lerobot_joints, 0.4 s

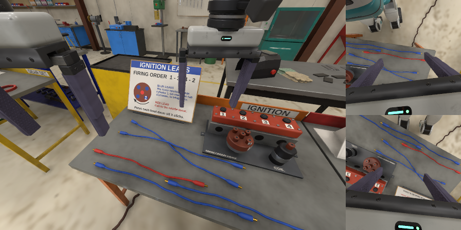R joints 126 24 -98 88 -57 98 -116, 431 -90 315, 0 0 -100, 0 100 0, 128. L joints 150 49 -110 115 135 -99 63, 312 204 337, 0 0 -100, 0 100 0, 128. Torso joints 326. Base. Camera 155 1 504, 76 1 -65, 1 -100 0
{"right_j1.pos": 126.0, "right_j2.pos": 24.0, "right_j3.pos": -97.8, "right_j4.pos": 88.1, "right_j5.pos": -57.5, "right_j6.pos": 98.2, "right_j7.pos": -115.8, "right_grip.pos": 100, "left_j1.pos": 149.8, "left_j2.pos": 48.6, "left_j3.pos": -110.1, "left_j4.pos": 115.3, "left_j5.pos": 135.4, "left_j6.pos": -98.5, "left_j7.pos": 63.1, "left_grip.pos": 100, "t1.pos": 326.4, "forward.pos": 0.0, "left.pos": 0.0, "turn_left.pos": 0.0}

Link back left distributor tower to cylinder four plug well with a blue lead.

{"right_j1.pos": 125.9, "right_j2.pos": 23.7, "right_j3.pos": -97.8, "right_j4.pos": 87.9, "right_j5.pos": -57.5, "right_j6.pos": 98.3, "right_j7.pos": -115.7, "right_grip.pos": 100, "left_j1.pos": 149.8, "left_j2.pos": 48.8, "left_j3.pos": -110.1, "left_j4.pos": 115.4, "left_j5.pos": 135.3, "left_j6.pos": -98.5, "left_j7.pos": 63.1, "left_grip.pos": 100, "t1.pos": 326.4, "forward.pos": 0.0, "left.pos": 0.0, "turn_left.pos": -8.8}
